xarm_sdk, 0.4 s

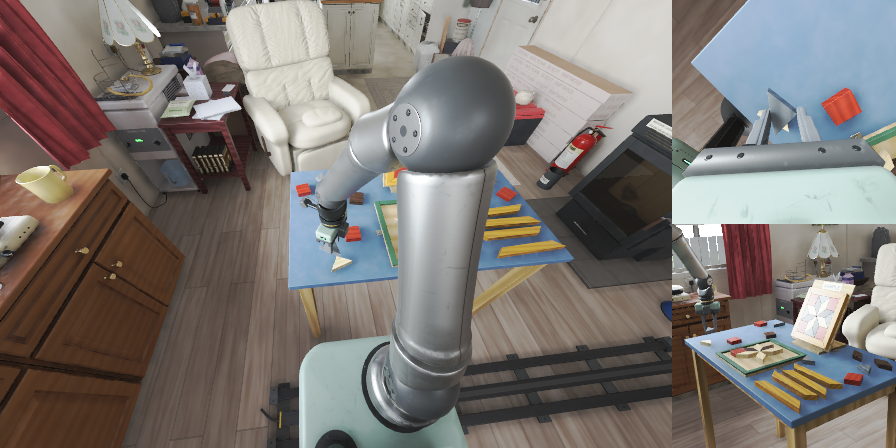R 412 112 78, 1 0 -100, 86 -51 0, 37. Base. Camera 8 142 689, 62 -6 -78, -10 -99 0
arm.set_servo_cartesian([412.1, 112.0, 77.6, 179.8, -0.3, 59.3])
arm.set_gripper_position(287)
base.move(0.0, 0.0, 0.0)

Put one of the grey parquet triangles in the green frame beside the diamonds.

arm.set_servo_cartesian([448.1, 2.3, 78.7, 180.0, -0.4, 33.9])
arm.set_gripper_position(260)
base.move(-0.1, -0.1, 0.0)
